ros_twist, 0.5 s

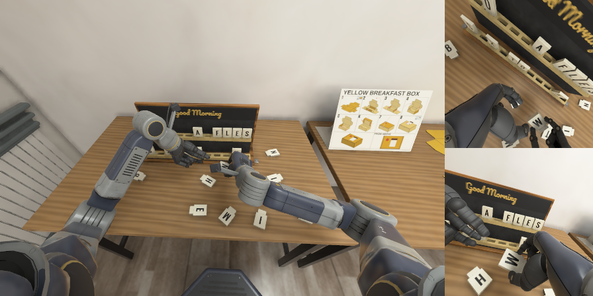R 491 -3 912, 31 36 -88, 95 -22 24, 24, tips 15 20 124, 15 72 125, 6 45 63, -10 43 56, -22 41 51. L 498 93 957, -1 -83 -55, -40 -50 77, 42, tips 15 -18 124, 23 -76 125, 6 -75 125, -10 -40 67, -21 -39 59. Base. Camera 113 3 1419, 69 3 -72, 4 -100 0

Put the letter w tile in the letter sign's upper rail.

right_twist: {linear: {x: 0.015, y: 0.049, z: 0.043}, angular: {x: 0.03, y: -0.09, z: 0.18}}
right_gripper: {position: 0.009}
right_thumb: {thumb_x: 0.000, thumb_y: -0.006, thumb_z: 0.002}
right_index: {index_x: -0.001, index_y: 0.007, index_z: 0.002}
right_middle: {middle_x: 0.000, middle_y: 0.000, middle_z: 0.000}
right_ring: {ring_x: 0.000, ring_y: 0.000, ring_z: 0.000}
right_little: {little_x: -0.001, little_y: 0.002, little_z: 0.000}
left_twist: {linear: {x: 0.004, y: -0.069, z: -0.019}, angular: {x: -0.10, y: 0.08, z: 0.16}}
left_gripper: {position: 0.042}
left_thumb: {thumb_x: 0.000, thumb_y: 0.000, thumb_z: 0.000}
left_index: {index_x: 0.000, index_y: 0.000, index_z: 0.000}
left_middle: {middle_x: 0.000, middle_y: 0.000, middle_z: 0.000}
left_ring: {ring_x: 0.000, ring_y: 0.000, ring_z: 0.000}
left_little: {little_x: 0.000, little_y: 0.000, little_z: 0.000}
cmd_vel: {linear: {x: 0.000, y: 0.000}, angular: {z: 0.000}}
